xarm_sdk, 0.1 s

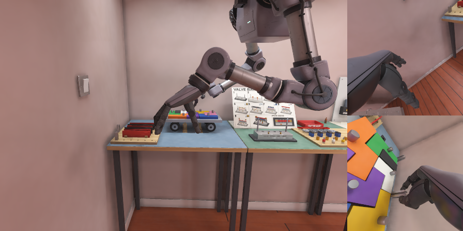R 264 -548 128, -4 -49 -87, 95 -30 13, 4, tips 15 32 124, 21 58 126, 5 45 63, -12 43 56, -28 40 51. L 340 301 222, -1 9 -100, -100 4 2, 96, tips 15 12 123, 26 -105 124, 5 -106 125, -16 -106 122, -40 -102 103. Base. Camera 324 891 415, 5 -97 -24, -100 -5 0
right.set_servo_cartesian([264.3, -547.9, 127.6, 171.8, 28.6, 68.5])
right.set_gripper_position(37)
right.move_thumb(15.0, 32.3, 123.9)
right.move_index(21.4, 57.6, 125.6)
right.move_middle(5.0, 45.3, 62.7)
right.move_ring(-11.8, 43.0, 55.5)
right.move_little(-27.8, 40.3, 50.7)
left.set_servo_cartesian([340.0, 301.0, 222.2, 179.0, 5.2, -92.5])
left.set_gripper_position(850)
left.move_thumb(15.0, 12.0, 123.1)
left.move_index(25.9, -105.4, 124.4)
left.move_middle(5.0, -106.2, 125.3)
left.move_ring(-16.1, -106.3, 121.7)
left.move_little(-39.7, -102.0, 103.2)
base.move(0.0, 0.0, 0.0)

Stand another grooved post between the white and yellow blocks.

right.set_servo_cartesian([264.4, -548.3, 127.5, 171.8, 28.6, 68.5])
right.set_gripper_position(0)
right.move_thumb(16.9, 41.0, 121.4)
right.move_index(20.4, 49.1, 122.6)
right.move_middle(5.0, 45.4, 62.7)
right.move_ring(-11.7, 43.1, 55.4)
right.move_little(-27.6, 40.4, 50.6)
left.set_servo_cartesian([340.0, 300.8, 222.2, 179.0, 5.2, -92.5])
base.move(-0.2, 0.0, 0.0)
